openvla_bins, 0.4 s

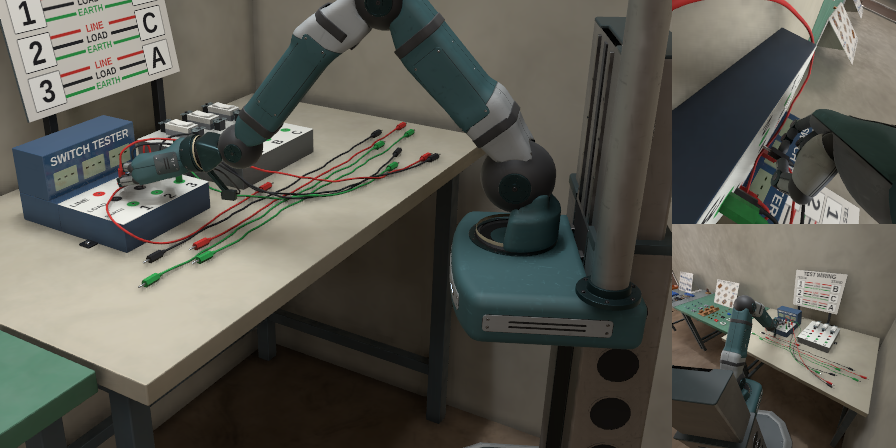R -365 -98 1573, -55 -5 83, -81 25 -53, 1, tips 16 34 106, 22 56 108, 6 46 63. Base. Camera 667, -1 -90 -43

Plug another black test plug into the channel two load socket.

128 129 128 128 128 128 0 129 132 126 129 125 125 128 128 128 128 128 128
